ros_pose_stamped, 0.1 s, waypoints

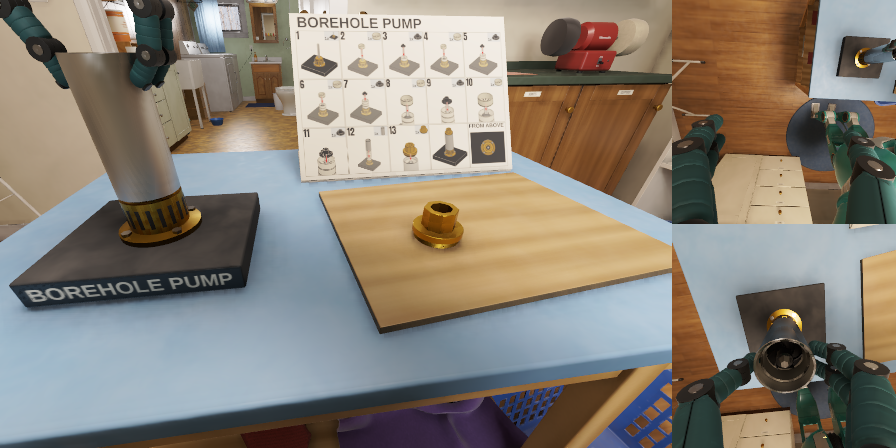R 498 151 194, 0 0 -100, -8 -100 0, 52, tips 0 -35 145, 12 34 146, -12 34 146. L 342 509 492, 0 0 -100, 0 -100 0, 126, tips 0 75 145, 12 -74 147, -12 -74 147. Base. Head -8 31. Camera 189 -11 207, 85 -11 -52, -13 -99 0
right_pose: {position: {x: 0.4981, y: 0.1508, z: 0.1941}, orientation: {x: -0.999, y: 0.040, z: -0.001, w: 0.001}}
right_gripper: {position: 0.0516}
right_thumb: {thumb_x: 0.0000, thumb_y: -0.0348, thumb_z: 0.1451}
right_index: {index_x: 0.0115, index_y: 0.0340, index_z: 0.1462}
right_middle: {middle_x: -0.0115, middle_y: 0.0339, middle_z: 0.1461}
left_pose: {position: {x: 0.3418, y: 0.5092, z: 0.4920}, orientation: {x: 1.000, y: 0.001, z: -0.001, w: 0.002}}
left_gripper: {position: 0.1261}
left_thumb: {thumb_x: 0.0000, thumb_y: 0.0751, thumb_z: 0.1454}
left_index: {index_x: 0.0115, index_y: -0.0741, index_z: 0.1465}
left_middle: {middle_x: -0.0115, middle_y: -0.0741, middle_z: 0.1465}
base: {forward: 0.0000, left: 0.0000, turn_left: 0.000}
head: {pan: -0.133, tilt: 0.542}

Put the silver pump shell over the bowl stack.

right_pose: {position: {x: 0.4971, y: 0.1488, z: 0.1943}, orientation: {x: -0.999, y: 0.045, z: -0.001, w: -0.001}}
right_gripper: {position: 0.0376}
right_thumb: {thumb_x: 0.0000, thumb_y: -0.0149, thumb_z: 0.1400}
right_index: {index_x: 0.0115, index_y: 0.0198, index_z: 0.1433}
right_middle: {middle_x: -0.0115, middle_y: 0.0197, middle_z: 0.1433}
left_pose: {position: {x: 0.3419, y: 0.5083, z: 0.4926}, orientation: {x: 1.000, y: 0.000, z: 0.000, w: 0.000}}
base: {forward: -0.0010, left: 0.0006, turn_left: -0.001}
head: {pan: -0.129, tilt: 0.540}
